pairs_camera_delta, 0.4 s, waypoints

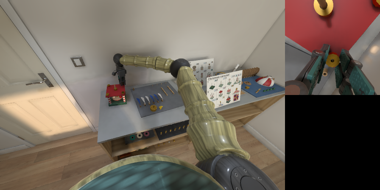R -196 -119 927, -1 74 67, -50 -58 64, 23. Base. Head -21 42. Camera 1489, 0 -74 -67

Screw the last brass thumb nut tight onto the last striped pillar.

position x=+0 y=+1 z=+1 rotation rx=-0.7 ry=+30.5 rz=+26.3 grip=+11
